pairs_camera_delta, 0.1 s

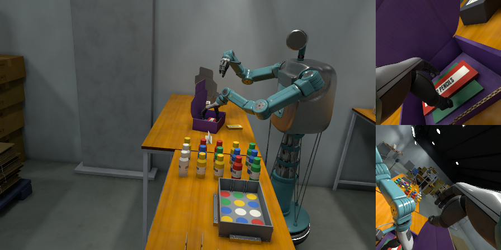R 230 -340 1863, -26 94 -23, -26 -29 -92, 34, tips 15 22 124, 21 71 125, 4 71 125. L 151 -39 1910, -6 94 34, 94 17 -30, 77, tips 15 -2 124, 21 -91 125, 4 -95 125. Base. Camera 658, 6 -94 -34

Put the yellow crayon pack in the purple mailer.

R: position x=+0 y=+0 z=+0 grip=-1 thumb thumb_x=+0 thumb_y=+0 thumb_z=+0 index index_x=+0 index_y=+0 index_z=+0 middle middle_x=+0 middle_y=+0 middle_z=+0 | L: position x=+5 y=-34 z=-14 rotation rx=+0.0 ry=+0.0 rz=-0.1 grip=-2 thumb thumb_x=+0 thumb_y=+0 thumb_z=+0 index index_x=+0 index_y=+0 index_z=+0 middle middle_x=+0 middle_y=+3 middle_z=-1 | base forward=+0 left=+0 turn_left=+0.0
